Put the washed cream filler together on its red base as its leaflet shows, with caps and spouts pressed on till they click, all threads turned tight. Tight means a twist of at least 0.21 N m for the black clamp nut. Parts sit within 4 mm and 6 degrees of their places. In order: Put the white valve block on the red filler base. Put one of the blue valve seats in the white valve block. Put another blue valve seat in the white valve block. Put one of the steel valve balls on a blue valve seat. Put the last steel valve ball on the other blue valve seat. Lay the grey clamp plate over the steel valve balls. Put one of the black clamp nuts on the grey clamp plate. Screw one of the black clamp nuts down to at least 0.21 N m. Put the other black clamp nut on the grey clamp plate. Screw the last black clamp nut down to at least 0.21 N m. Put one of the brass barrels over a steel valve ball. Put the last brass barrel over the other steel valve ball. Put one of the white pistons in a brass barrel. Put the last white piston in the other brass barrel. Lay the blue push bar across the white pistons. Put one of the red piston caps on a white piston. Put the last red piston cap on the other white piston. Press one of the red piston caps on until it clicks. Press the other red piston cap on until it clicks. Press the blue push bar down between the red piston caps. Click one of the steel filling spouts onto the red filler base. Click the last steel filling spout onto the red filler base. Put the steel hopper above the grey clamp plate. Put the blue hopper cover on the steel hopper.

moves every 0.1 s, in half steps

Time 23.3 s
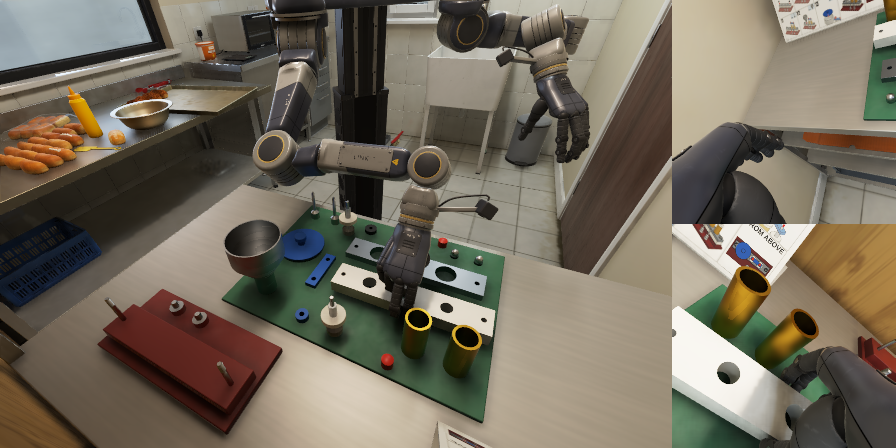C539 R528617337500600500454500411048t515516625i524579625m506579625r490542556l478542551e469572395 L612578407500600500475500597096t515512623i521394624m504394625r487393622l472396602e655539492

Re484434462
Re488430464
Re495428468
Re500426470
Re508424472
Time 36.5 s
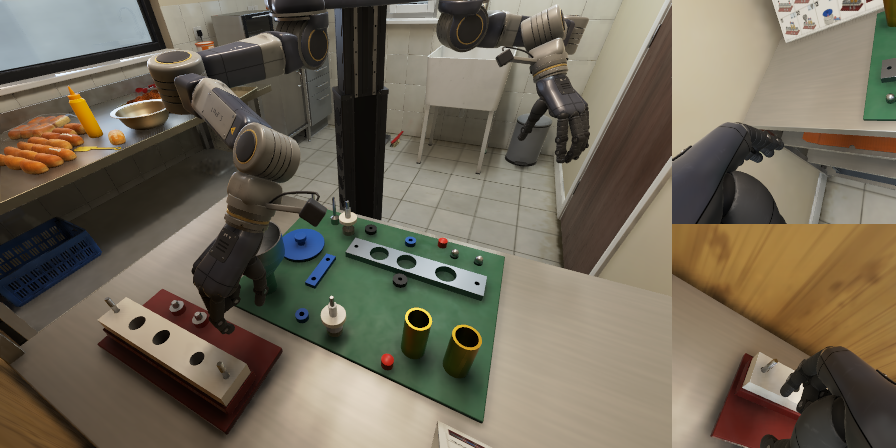C539 R463596320499600499438499421025t515519624i515575625m506544574r490540566l479539559e428534402 L611578407500600501475500597096t515512623i521394624m504394625r487393622l472396602e655539492

R573492562501512498500t500502500i500497500e518496483
R565508565501510498500t501507499i501492499l500501500e517508486
R550532554500508500500t501521495i502480495m500500497r500501497l500500498e515522490
R536556540501506498500t500503500i500497500m500500501r501500500l500501500e517530489
R519566524t499494502i498507502r500500501l500500501
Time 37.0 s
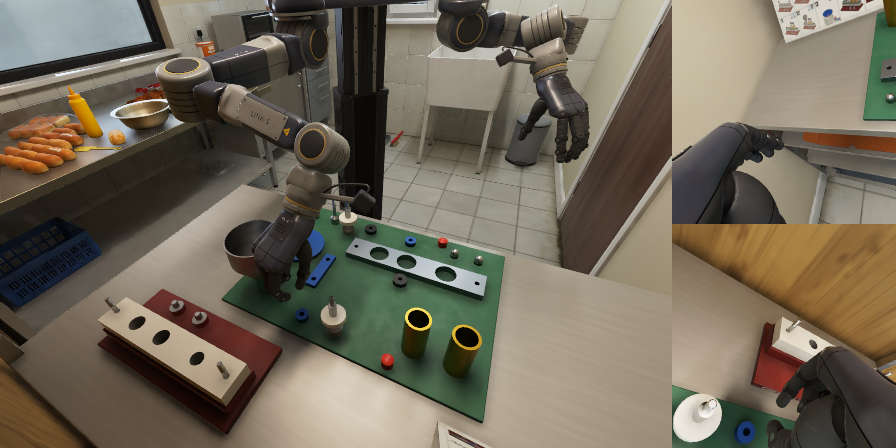C539 R477604333500600499432500427010t515529623i516564624m506544573r490540565l479539559e432537398 L611579407500600500475500597096t515512623i521394624m504394625r487393622l472396602e655539492

R509564512i498512503m500500502r500500502
R503550506500500500500
R501532503t500498500
R499514502
hold
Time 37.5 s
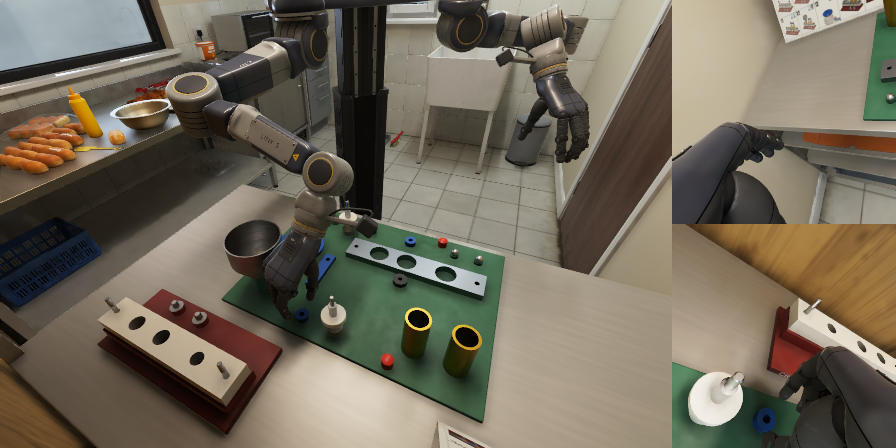C539 R478614334500600500432500427022t515521625i515573626m506544574r490540566l478539560e434544398 L611578407500600500475500597096t515512623i521394624m504394625r487393622l472396602e655539492

hold
R499512502
R497524501e506508497
R499530502e509510496
R499526502
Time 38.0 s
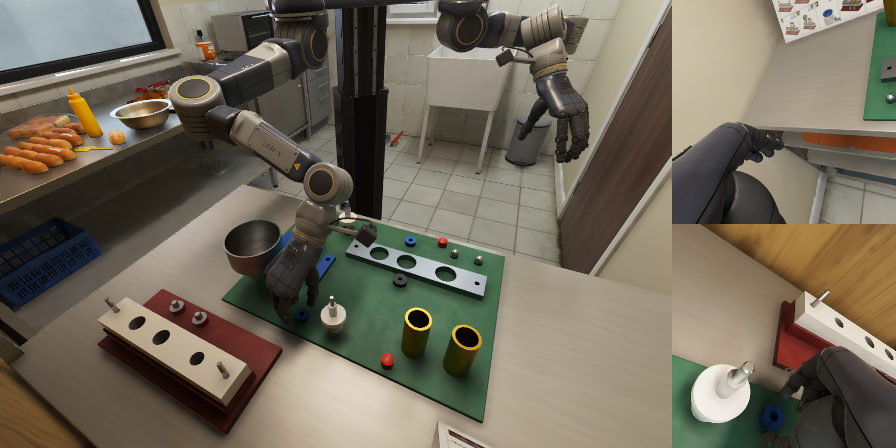C539 R478619334500600500432500427022t515521625i515573626m506544574r490540566l478539560e434545398 L611578407500600500475500597096t515512623i521394624m504394625r487393622l472396602e655539492

R498514504500500500500
R498504504
hold
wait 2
R500498500t500506500i500494500
Rt500513500i501486500
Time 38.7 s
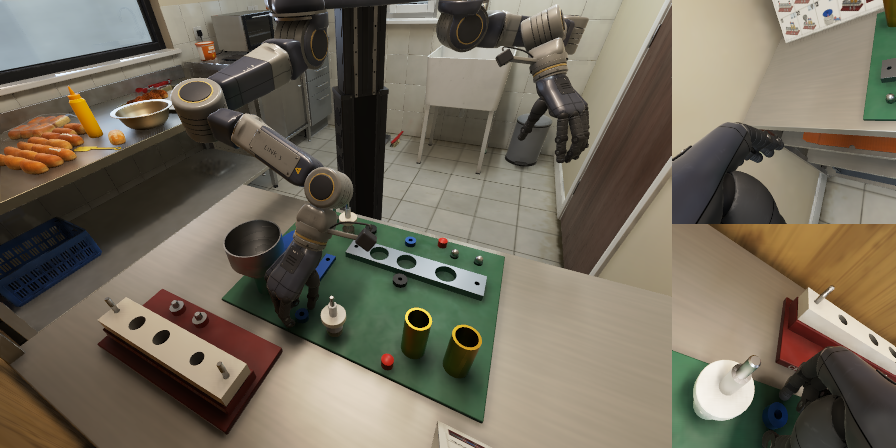C539 R478620334500600500432500427018t515524625i515570626m506544574r490540566l478539560e435546398 L611578407500600500475500597096t515512623i521394624m504394625r487393622l472396602e655539492

Rt501505499i501494499l500500499
Rt500502499i500496499l501500500
Rt500503499i500495499
Rt501508498i501490498m500500498r500500499l500500499
Rt501512497i502487497m500500497r500500497l500500497
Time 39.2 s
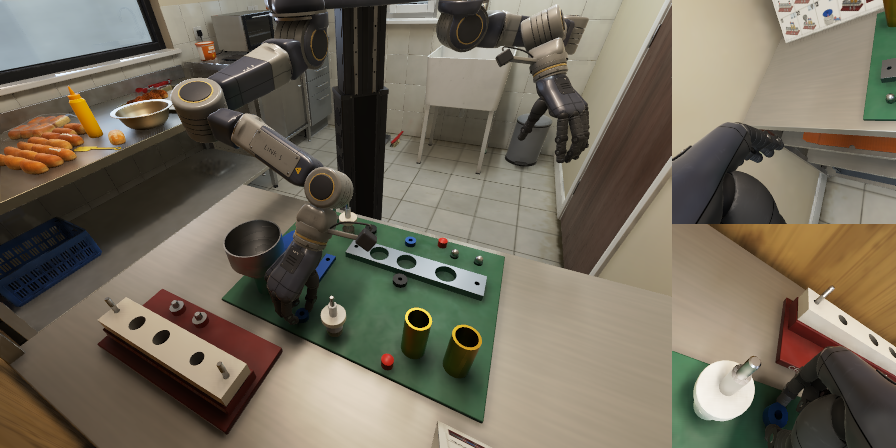C539 R478620334500600500432500427010t515528624i515563626m506544574r490540566l479539559e435546398 L611578407500600500475500597096t515512623i521394624m504394625r487393622l472396602e655539492

Rt501513497m500500497
Rm500500497r500500497l501501497
Rm500500497r500500497
Rm500500497l501501498
Rm500500497r500500497l500500498
hold
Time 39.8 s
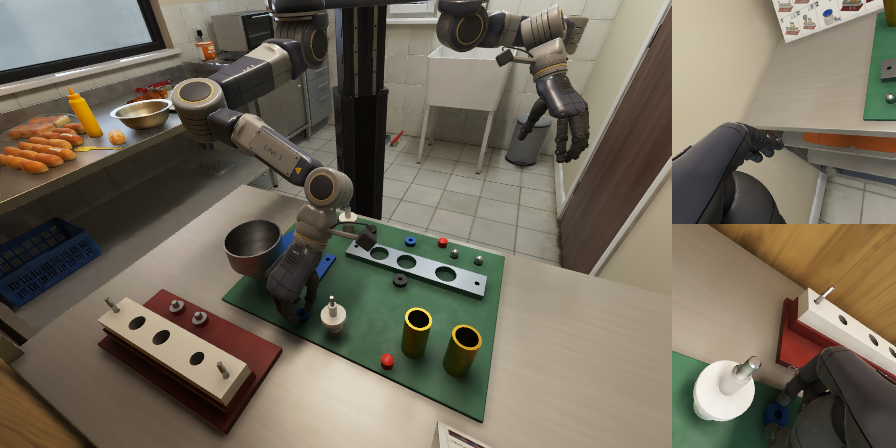C539 R478620334500600500432500427009t515529624i516562626m506544568r490540560l479540555e435546398 L611578407500600500475500597096t515512623i521394624m504394625r487393622l472396602e655539492

R501496503m500500497r500501497l500500498
R501486503
R499470502i502488496m500500497r500501498l500501498
R494448499500498500500
R490428493500496500500e486458501
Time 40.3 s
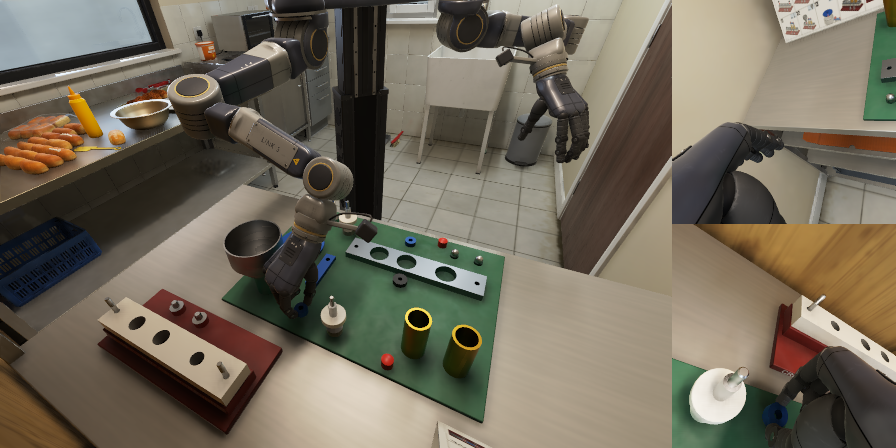C539 R478614334500600500432500426009t515529624i516562626m507544564r490541557l478541552e434544399 L611578407500600501475500597096t515512623i521394624m504394625r487393622l472396602e655539492

R476420481500490500500m500501499r499501499l500501499e481452506
R463426467500482500500e474454515
R444450452500472500500e469468524
R429474442500466500500e469484529
R421492444498464499500e470498531
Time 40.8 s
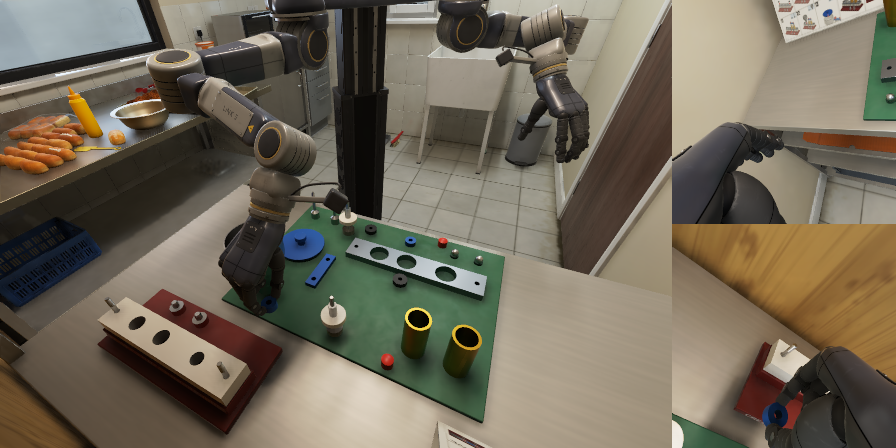C539 R466599323500600500449500414009t515529624i516562625m507545563r490542556l478542551e426534403 L611578407500600500475500597096t515512623i521394624m504394625r487393622l472396602e655539492

R416500453498464499500e472504531
R411502468498464499500e468508538
R407502482498462499500e468512542
R404502496497462501500e469514545
R400504508497464501500e472516544
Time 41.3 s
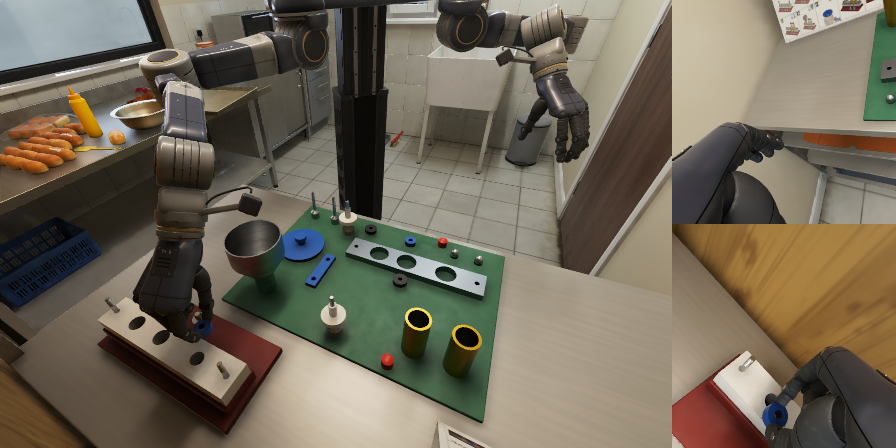C539 R445599315501600500478500403009t515529624i516562625m507545563r490542556l478542551e418535414 L611578407500600500475500597096t515512623i521394624m504394625r487393622l472396602e655539492

R406508515499466502500
R417510515499468502500
R447516510498478499500t502512497r500501499
R474520506500490500500
R491512504499496502500
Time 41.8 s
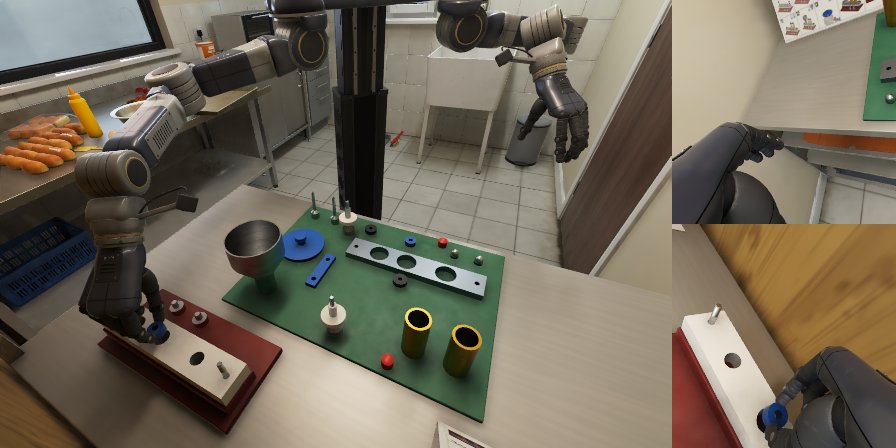C539 R424602317501600499503499400009t515529624i516562625m507545563r490543556l478542551e415542421 L611578407500600500475500597096t515512623i521394624m504394625r487393622l472396602e655539492

hold
hold
hold
R501504503
R502510501
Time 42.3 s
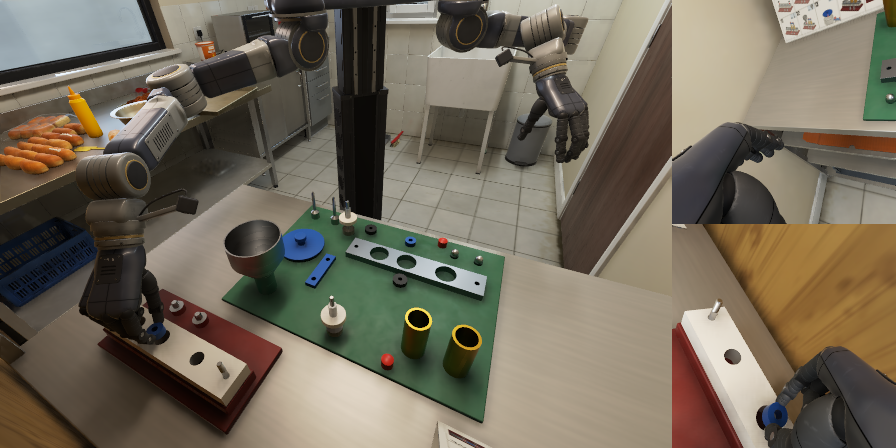C539 R423604317500600498504498400009t515529624i516562625m507545563r490543556l478542551e415543422 L611578407500600500475500597096t515512623i521394624m504394625r487393622l472396602e655539492

R504512502
R504508502
R501504503
hold
hold
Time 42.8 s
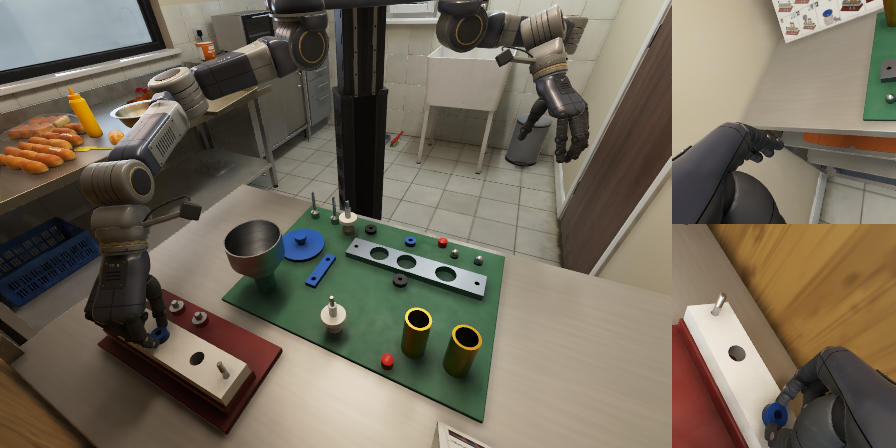C539 R424606317500600498504498400009t515529624i516562625m507545563r490543556l478542551e415544421 L611578407500600500475500597096t515512623i521394624m504394625r487393622l472396602e655539492

hold
R502496501
Rt502509498i501491498
Rt500503499i500497499
Rt500499500i500501500
Rt500498500i500502500
